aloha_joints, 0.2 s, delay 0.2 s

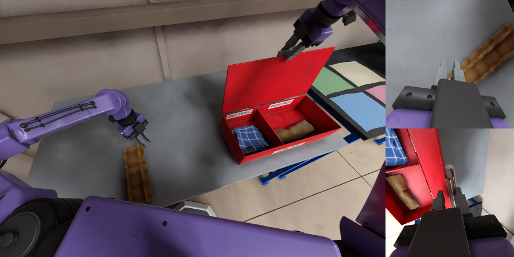R joints 122 27 63 46 -28 -99 -70, 692 -264 332, 31 15 -94, 85 41 35, 27. L joints 96 82 79 127 -46 -93 -42, 367 246 88, -14 -31 -94, -92 39 1, 16. Torso joints 747. Base. Head 9 56. Camera 121 11 601, 55 8 -83, 15 -99 0
[1.670, 1.425, 1.375, 2.221, -0.802, -1.627, -0.736, 0.17, 2.128, 0.470, 1.104, 0.797, -0.495, -1.723, -1.228, 0.28, 0.747, 0.000, 0.000, 0.000, 0.151, 0.978]

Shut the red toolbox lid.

[1.670, 1.425, 1.375, 2.223, -0.802, -1.627, -0.735, 0.17, 2.190, 0.581, 1.090, 0.982, -0.548, -1.639, -1.205, 0.28, 0.747, 0.000, 0.000, 0.000, 0.151, 0.976]
